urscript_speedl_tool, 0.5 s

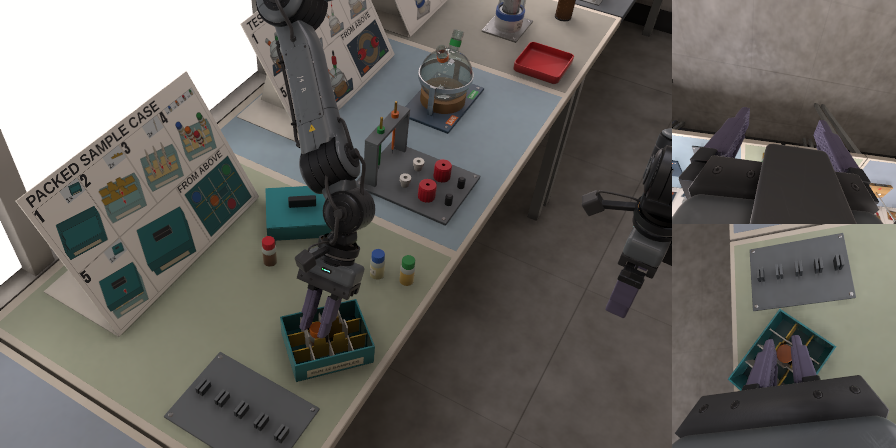R -32 1031 741, -26 84 -48, -88 0 48, 23. L 429 851 687, -1 100 0, -54 -1 -84, 94. Base. Camera 1112, 0 73 69, 100 0 0

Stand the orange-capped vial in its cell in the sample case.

speedl(in_tool([-0.006, 0.000, 0.009, 0.00, 0.00, 0.00]), a=5) # right
rq_move(165) # right
speedl(in_tool([0.000, 0.000, 0.000, 0.00, 0.00, 0.00]), a=5) # left
rq_move(0) # left
set_base([0.000, 0.000, 0.000])
